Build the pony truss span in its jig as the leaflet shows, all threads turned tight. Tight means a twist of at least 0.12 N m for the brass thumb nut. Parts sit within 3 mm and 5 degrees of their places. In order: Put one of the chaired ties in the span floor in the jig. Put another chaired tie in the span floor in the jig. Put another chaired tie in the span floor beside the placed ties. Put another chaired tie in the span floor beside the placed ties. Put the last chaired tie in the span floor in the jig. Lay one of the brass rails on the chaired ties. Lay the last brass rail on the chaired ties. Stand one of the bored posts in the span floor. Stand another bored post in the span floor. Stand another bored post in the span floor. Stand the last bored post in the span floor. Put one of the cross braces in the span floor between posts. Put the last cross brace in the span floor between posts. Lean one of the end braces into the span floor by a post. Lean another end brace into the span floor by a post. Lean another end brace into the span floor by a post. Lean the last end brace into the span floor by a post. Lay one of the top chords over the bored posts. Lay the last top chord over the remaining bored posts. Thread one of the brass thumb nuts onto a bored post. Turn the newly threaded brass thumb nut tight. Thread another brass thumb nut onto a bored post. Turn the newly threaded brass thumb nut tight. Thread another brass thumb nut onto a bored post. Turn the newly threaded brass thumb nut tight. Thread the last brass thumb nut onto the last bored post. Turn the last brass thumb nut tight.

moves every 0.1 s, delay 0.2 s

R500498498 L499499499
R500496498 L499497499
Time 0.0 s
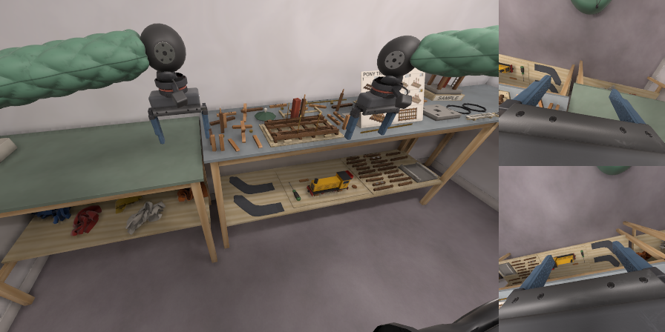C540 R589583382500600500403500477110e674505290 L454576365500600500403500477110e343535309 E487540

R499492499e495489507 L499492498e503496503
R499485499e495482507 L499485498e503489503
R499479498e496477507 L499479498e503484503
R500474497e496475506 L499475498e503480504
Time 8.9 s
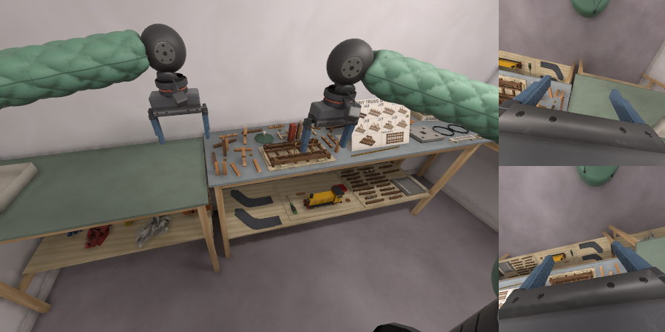C540 R551582363499600499403499477110e666558323 L455576365500600500403500477110e343535308 E487540

R498498498
hold
hold
hold
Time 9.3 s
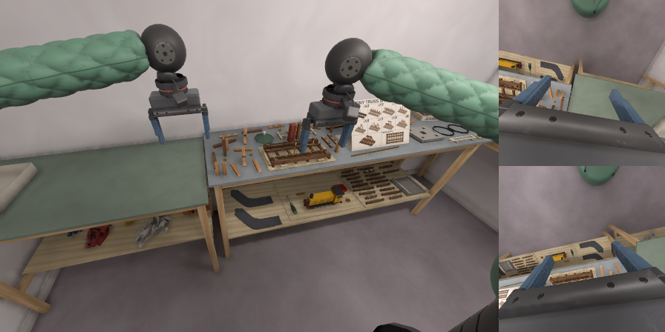C540 R550581363500600500403500477110e666558324 L455576365500600500403500477110e343535308 E487540

hold
R499498498
R498497497
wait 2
R499498498
hold
L499498498500500500460
L494499495500500500460
L488500491500500500460
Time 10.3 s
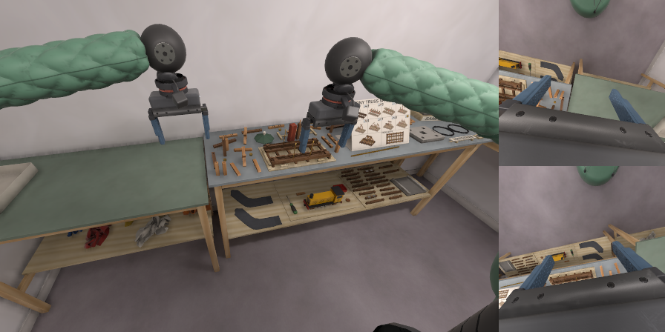C540 R550581362500600500403500477110e666558324 L455576365500600500403500477110e343535308 E487540

L476501483500500500460
L464501476500500500479
L456502471
L454502469e468509459
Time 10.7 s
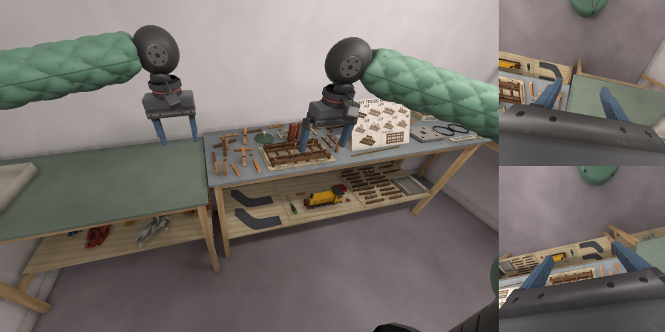C540 R550581362500600500403500477110e665558324 L448576360500600500403499477059e335537300 E487540

L455502469e468509456
L456502470500500500500e471510455
L455503470500500500500e472509451
L456503471
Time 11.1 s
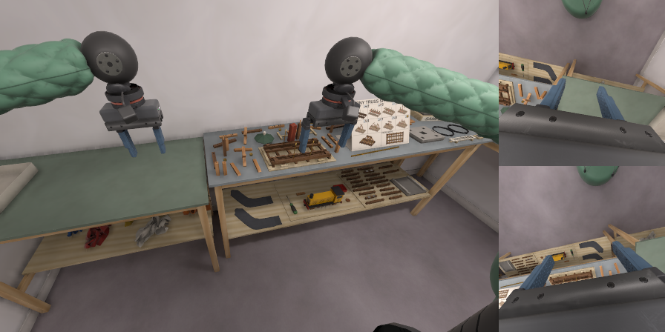C540 R550581362500600500403500477110e666558324 L430578348500600500403500477059e322541280 E487540

L455502470
L455503469
L456503471
L459502473
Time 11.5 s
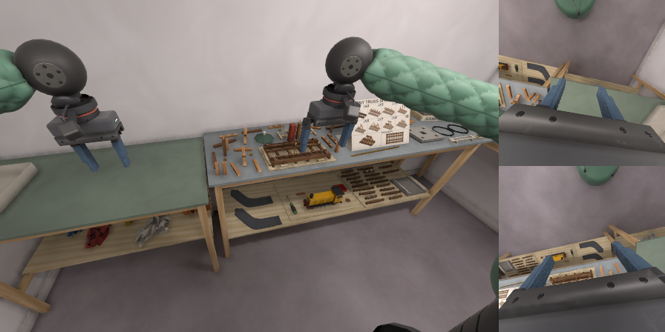C540 R550581363500600500403500477110e666558324 L411579337500600500403500477059e311544257 E487540

L469501479
L481500486
L492500494
hold
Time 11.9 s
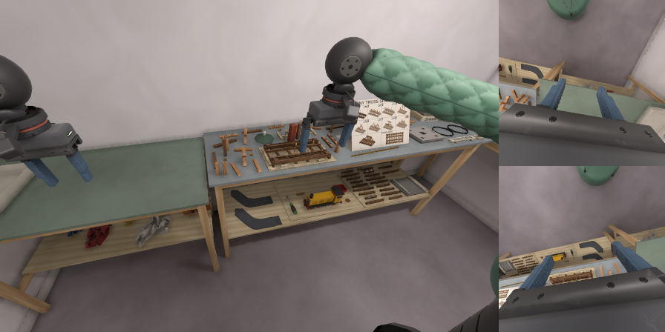C540 R550581363500600500403500477110e667558325 L396581327500600500403500477059e307548240 E487540

L501499500
hold
hold
hold
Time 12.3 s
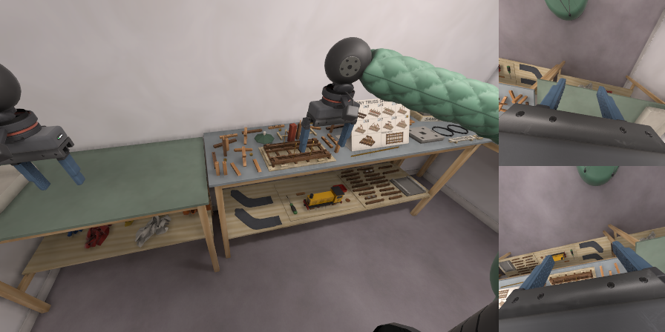C540 R550581363500600500403500477110e666558325 L395581326500600500403500477059e306548238 E487540

L500498497
L500497497
hold
L501498498
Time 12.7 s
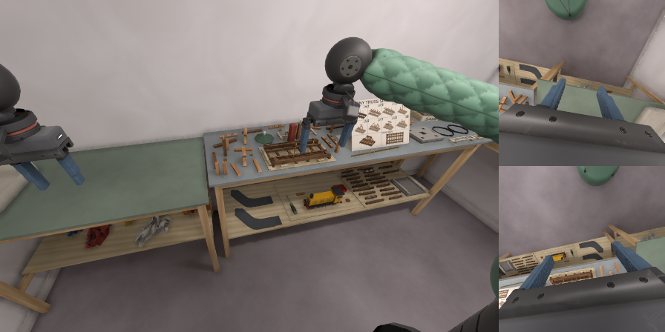C540 R550581363500600500403500477110e666558325 L395581326500600500403500477059e306548238 E487540

hold
hold
hold
B502498500
B505494500
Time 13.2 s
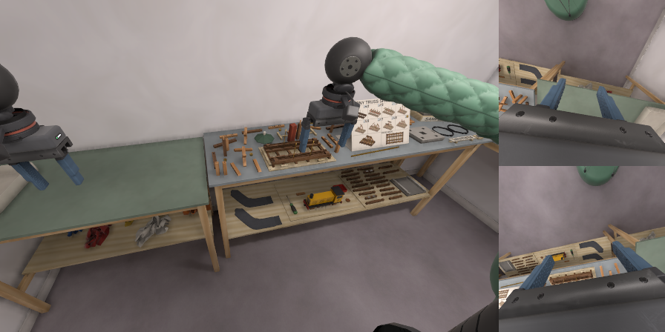C540 R550581363500600500403500477110e666558325 L395580326500600500403500477059e306548238 E487540

B508490500
B511486500
B515482500
B518478500
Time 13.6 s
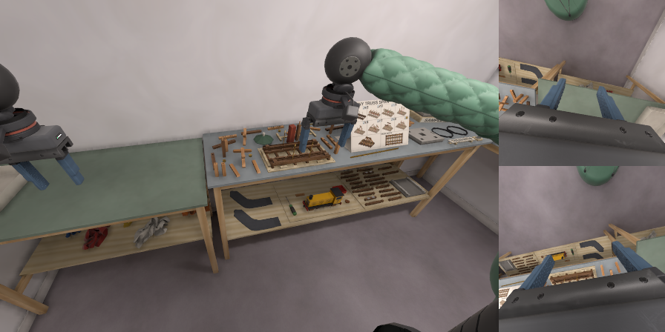C540 R550581364500600500403500477110e667558326 L395580326500600500403500477059e307548240 E487540

B521474499
B524470499
B527467500
B530464500
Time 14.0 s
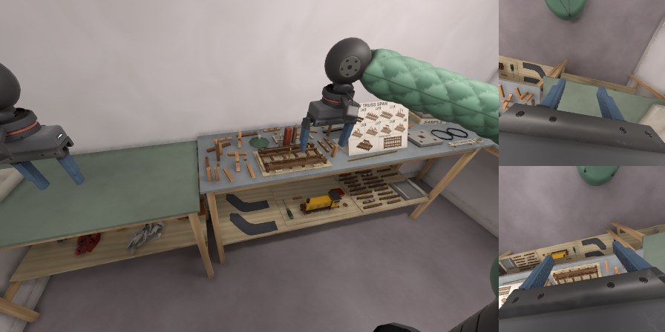C540 R550581363500600500403500477110e667558325 L395580326500600500403500477059e307548239 E487540

B531462499
B534459499
B536456499
B537454499
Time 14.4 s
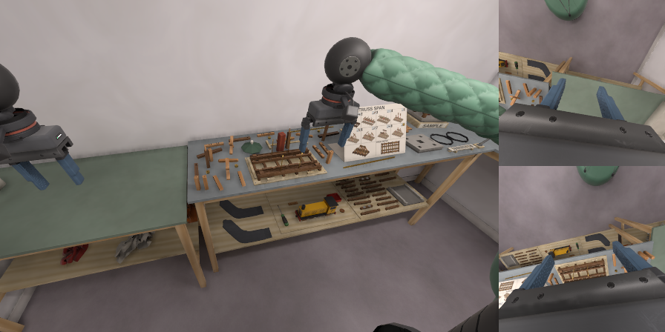C540 R550581363500600500403500477110e666558325 L395580326500600500403500477059e307548239 E487540

B539452499
B541451500
B542449500
B541449499
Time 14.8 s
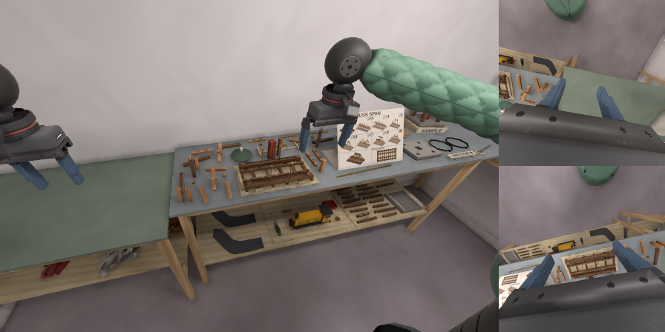C540 R550581363500600500403500477110e666558325 L395580326500600500403500477059e307548239 E487540

L501499499 B541450499
B541450499
B541450499
B541450499
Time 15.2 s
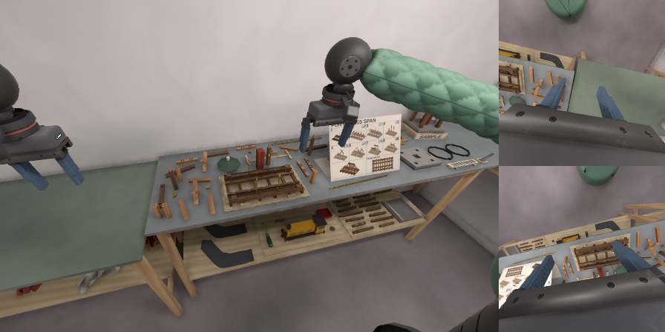C540 R550581363500600500403500477110e666558324 L395580326500600500403500477059e306548238 E487540

B540451500
B538453500
B537455499
B535457499
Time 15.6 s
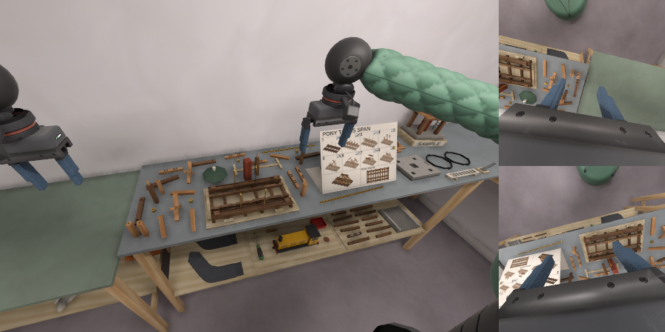C540 R550581363500600500403500477110e666558324 L395580326500600500403500477059e306548238 E487540

B533459499
B530463500
B529465500
B526469500
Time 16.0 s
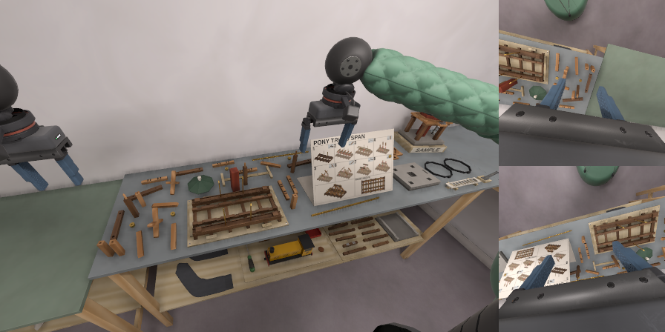C540 R550581363500600500403500477110e666558324 L395580325500600500403500477059e306548237 E487540

B523472499
B519476499
B516480500
B513484500
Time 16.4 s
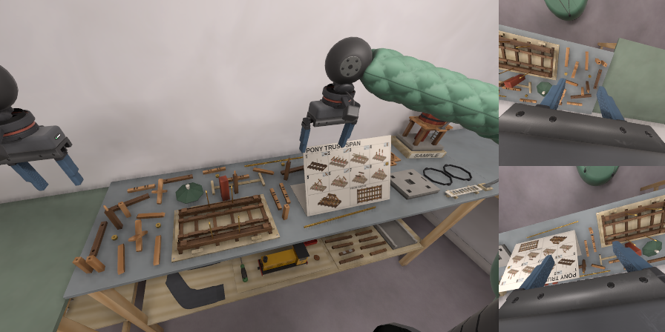C540 R550581363500600500403500477110e666558324 L395580325500600500403500477059e306548237 E487540

B510488500
B506493500
B503496500
hold
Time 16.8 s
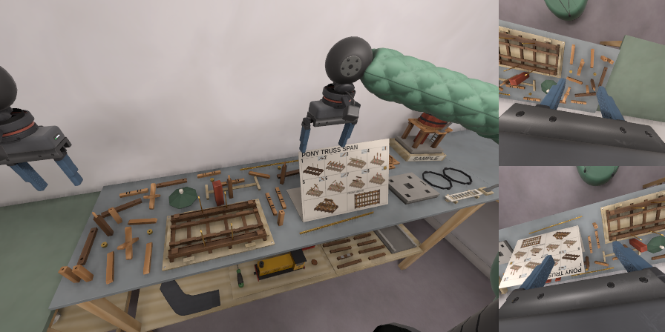C540 R550581362500600500403500477110e665558324 L394580325500600500403500477059e306548237 E487540

hold
hold
hold
hold
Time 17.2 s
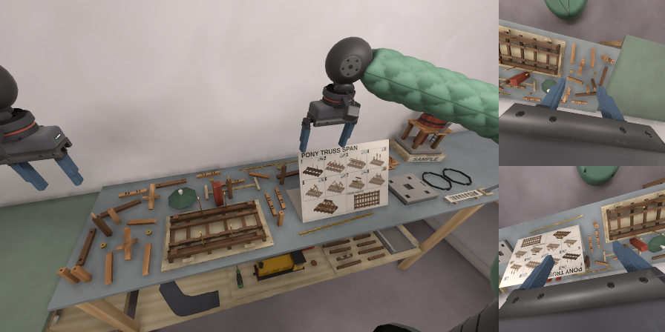C540 R550581363500600500403500477110e666558325 L395580326500600500403500477059e306548238 E487540

hold
E513503
E535508
E555513
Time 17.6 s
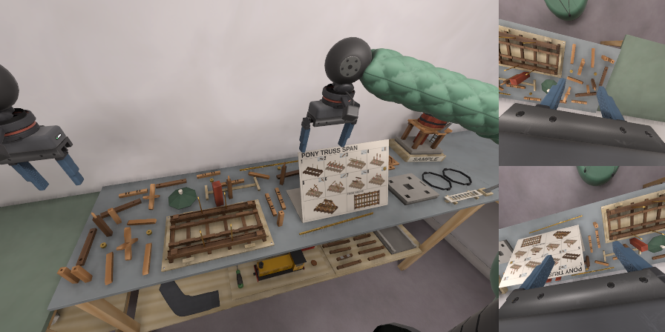C540 R551581363500600500402500478110e667558323 L396580327500600500402500478059e306548240 E487540

E558513
E541509
hold
hold
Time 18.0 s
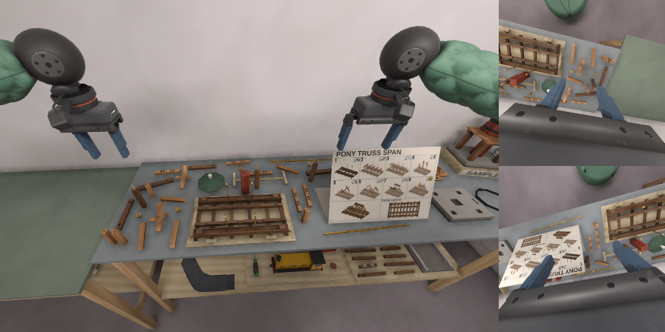C543 R579580349500600500400500500110e684557286 L419579347500600500400500499059e314547281 E500543

hold
hold
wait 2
R499506499500500500460
R498514502500500500460
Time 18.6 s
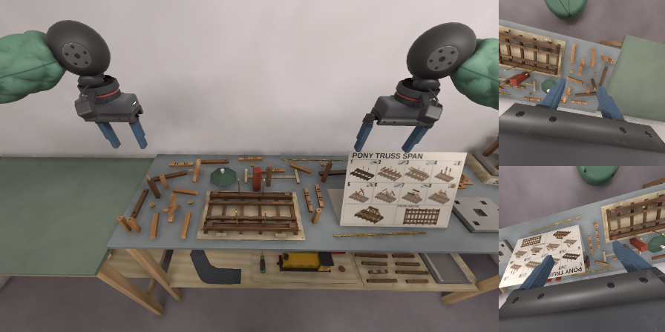C543 R582580346500600500400500502110e685557281 L422579349500600500400500502059e315546287 E501543

R496527508500500500460
R492537515500500500460
R489544520500500500462
R487544523
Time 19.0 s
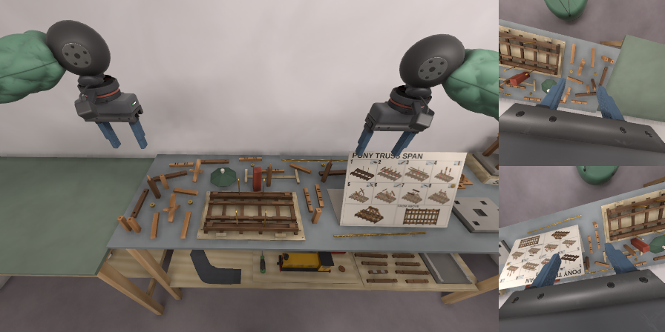C543 R581588349500600500400500503064e684561283 L422579349500600500400500502059e315546287 E501543

R486544524e487518524
R486544525501499500500
R487544524
R487544523
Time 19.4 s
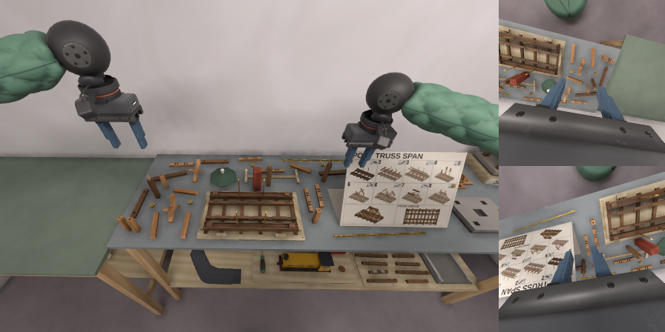C543 R576607359500600499400500502034e679568291 L423579349500600500400500502059e315546286 E501543

R487545523
R488548522
R489548521e482523520
R490548519e484519518
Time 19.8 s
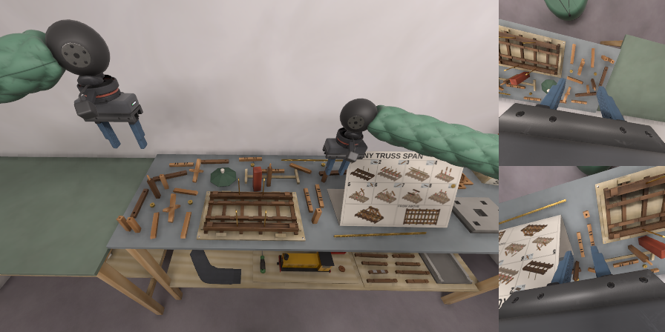C543 R570627370500600500400500502034e673578299 L423579349500600500400500502059e315546286 E501543

R491550516
R493549513
R496550509
R498545505
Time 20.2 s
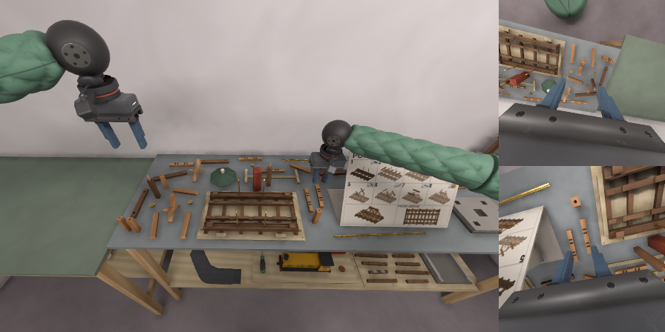C543 R566648377500600500400500502034e668587304 L423579349500600500400500502059e315546286 E501543

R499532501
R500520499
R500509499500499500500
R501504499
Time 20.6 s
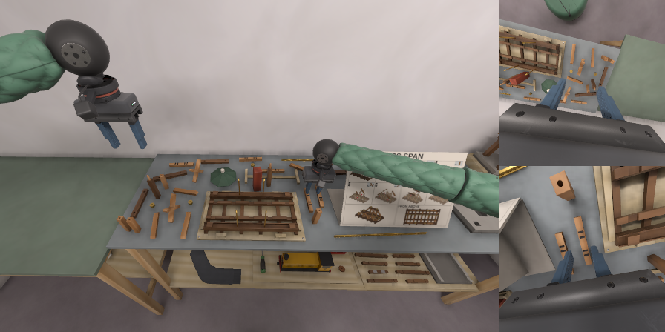C543 R565665380500600500400500502034e665593305 L423579349500600500400500502059e315546286 E501543

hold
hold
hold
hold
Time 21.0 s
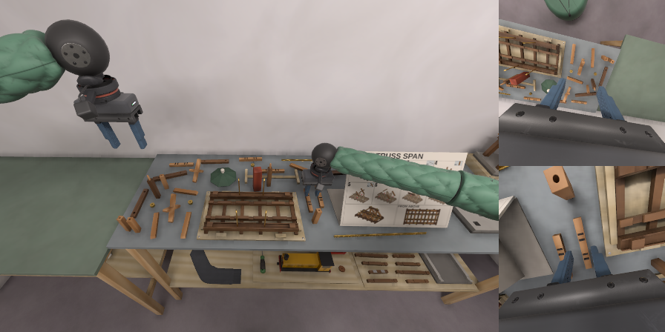C543 R565667380500600500400500501034e665594305 L423579349500600500400500502059e315546286 E501543

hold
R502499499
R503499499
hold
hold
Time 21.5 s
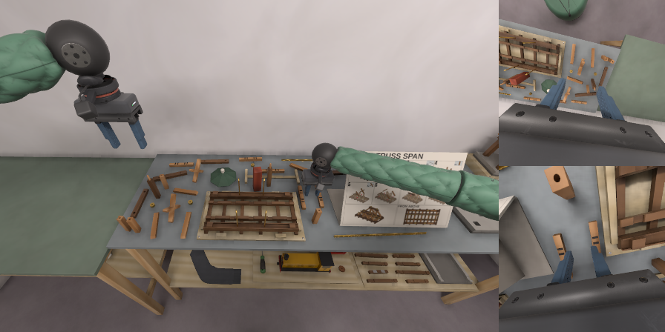C543 R565667380500600500400500501034e665594305 L423579349500600500400500502059e315546286 E501543

hold
R495492502
R490486505500501500500e491497514
R484484507
R482488508500501500500
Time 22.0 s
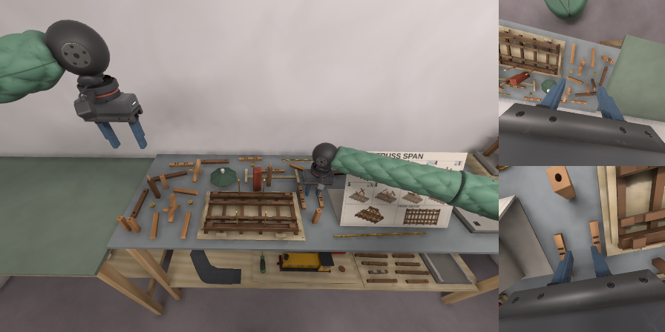C543 R564666381500600500400500501034e664593307 L423579349500600500400500502059e315546286 E501543

R488499506
R496509502
R500510498
R501504498
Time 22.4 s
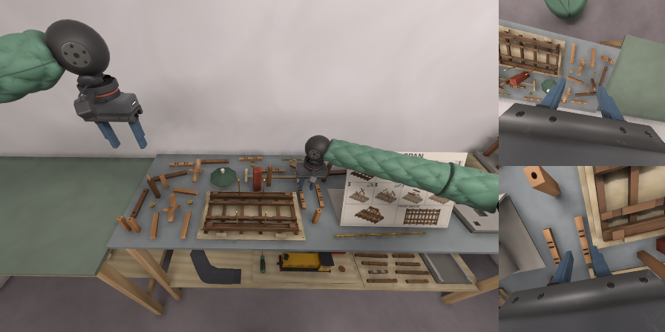C543 R559663384500600500400500502034e661594311 L423579349500600500400500502059e316546286 E501543

R501500499
hold
hold
hold
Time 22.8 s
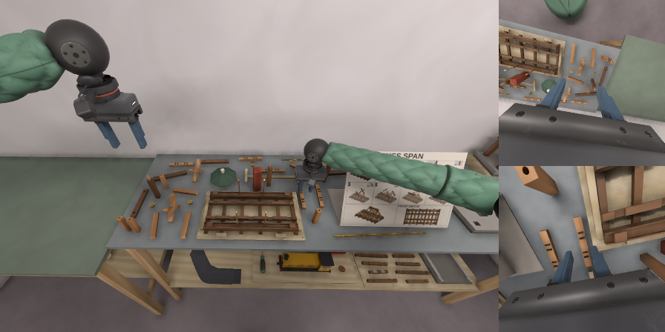C543 R558666384500600500400500502034e660595311 L423579349500600500400500502059e315546286 E501543

R500505499
R500513499
R500521499500501500500
R500524499
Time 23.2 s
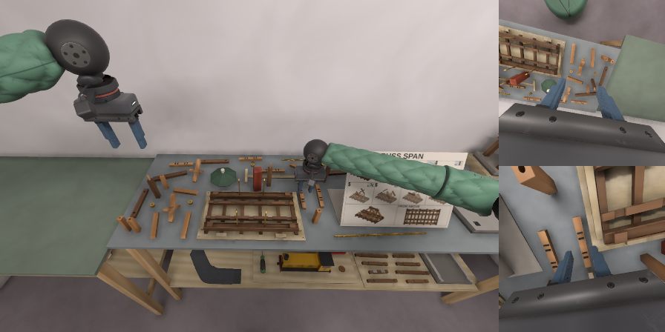C543 R558668384500600500400500502034e660596311 L423579349500600500400500502059e316546286 E501543

R500519498
R501512499e496504503
R502505499
hold
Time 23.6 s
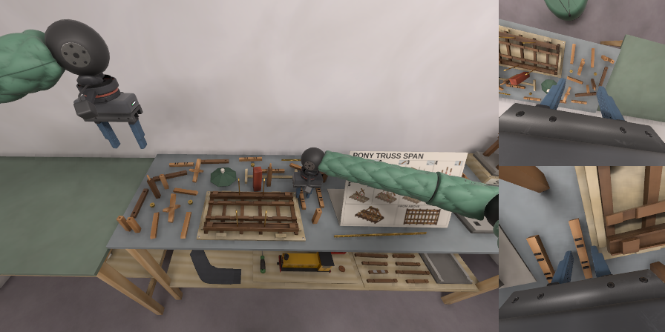C543 R558677384500600500400500503034e659599310 L423579349500600500400500502059e315546286 E501543

hold
R500499499501500500466
hold
hold
R501499499
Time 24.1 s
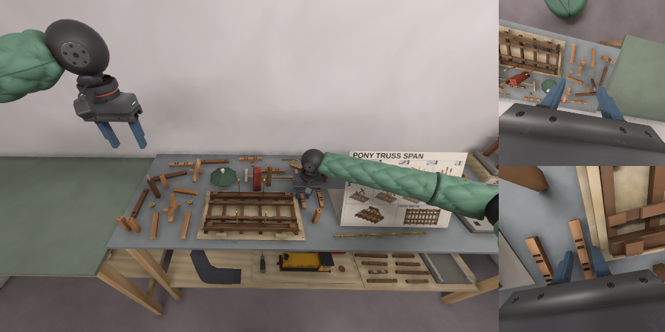C543 R558677384500600500400500503019e659599311 L423579349500600500400500502059e315546286 E501543

hold
hold
R501493499 L500502504500502500475
R500485498 L499508510500506500500
R495473492 L498516520500511500500
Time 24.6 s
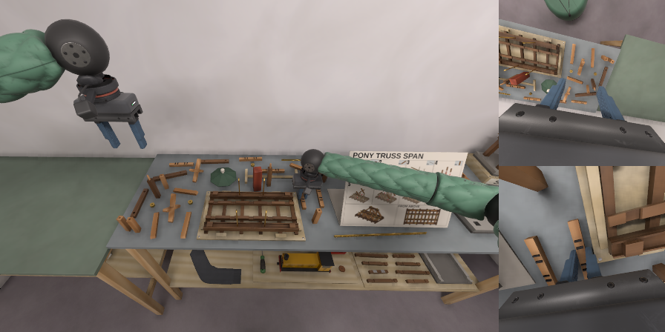C543 R558676384500600500400500503015e659599311 L422579350500600500400500503059e316546286 E501543

R488464484 L497522530500515500500
R478463473500499500500 L496527536500518500500
R471470465e494496509 L494528536501518500500e509509519
R467479461e490500511 L494530537501519500500e510509519
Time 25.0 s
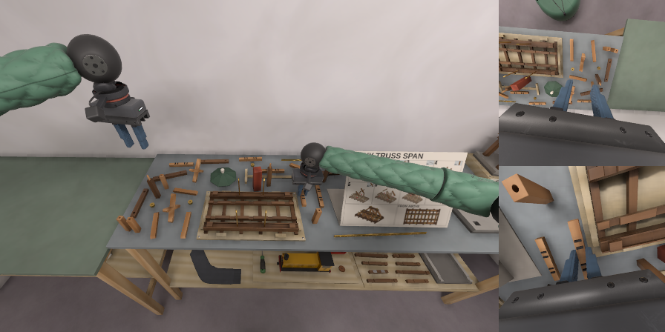C543 R553664378500600501400500503015e660595311 L421588361500600499403500523034e317550291 E501543

R469489463e488506511 L495530538501519500500e511510521
R478504472e490511507 L495531539501520500500
R488515484500499501500 L495530538501519500500
R496516493 L496530538501519500500
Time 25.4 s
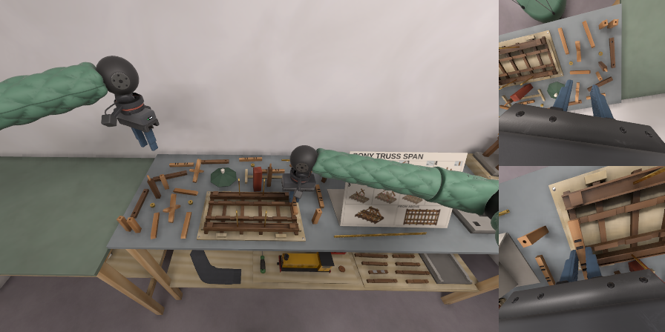C543 R541660363501600501400501502015e657597314 L418602378500600499413501549034e321554297 E501543

R500512497 L496531538501519501500
R502506499 L496531537501519500500
R501503499 L495532537501519500500
R500501499 L494533537501519500500e518511525
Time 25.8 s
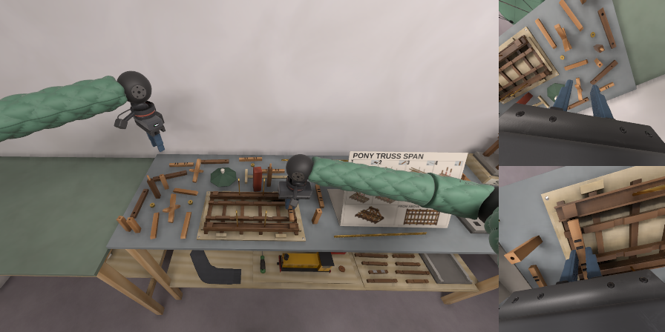C543 R539666362500600501400500501015e656600313 L416616394500600499430501571034e326559304 E501543

R500500499 L495533538501520500500
L495532538501519500500
L496534538501519500500
L495536538501519500500
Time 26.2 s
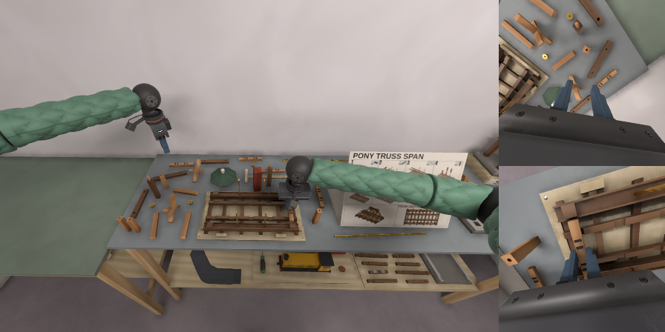C543 R539666362500600501400500501015e656600313 L413631410501600499453501588034e332564313 E501543

L495538538501519500500e527516529
R501499499 L495539537501518501500
L496539535501517501500
L497540530501515500500
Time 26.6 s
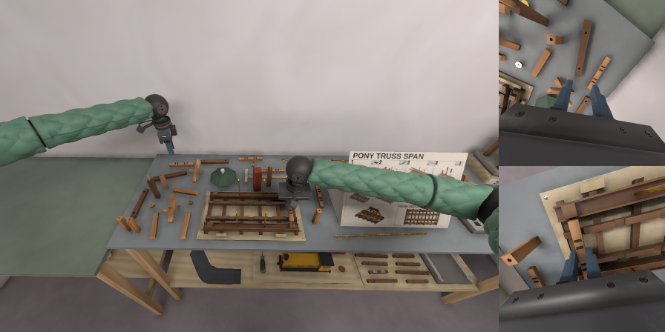C543 R539666361500600501400500501015e656600313 L410648426500600499478501598034e340570322 E501543

L497539523501512500500
L498531513502507500500e520516515
L500518504
L501507499
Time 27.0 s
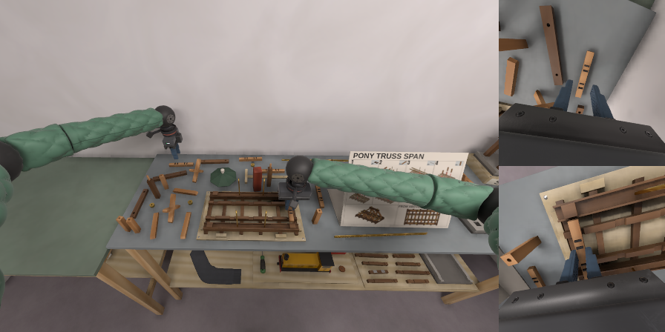C544 R539666361500600501400500501015e656600312 L409665436500600499496501600034e348577328 E501543

L502502498
L501499499500500500500
L501499500
hold
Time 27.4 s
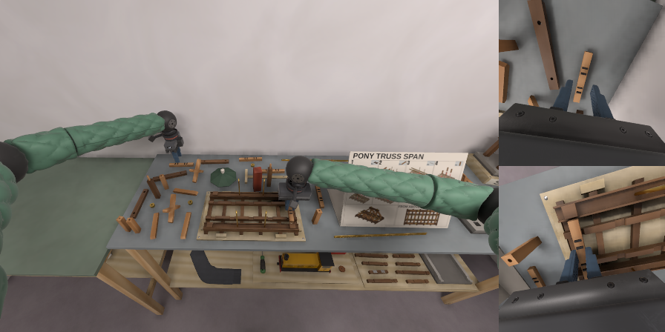C543 R539666361500600501400500501015e656600313 L409667437500600500496500600034e349579328 E501543

hold
hold
hold
L501497499
L502497499
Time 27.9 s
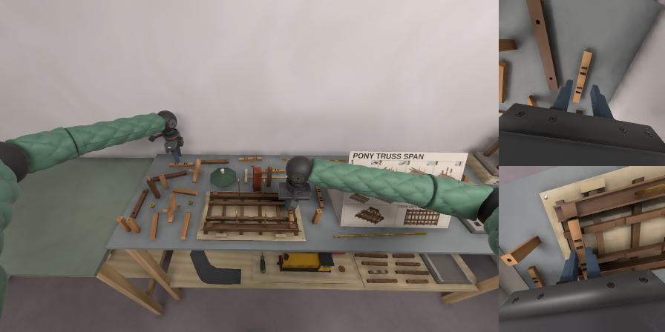C544 R539666361500600501400500501015e656600313 L409667437500600500496500600034e349579328 E501543

hold
hold
hold
R499499499
R498499499
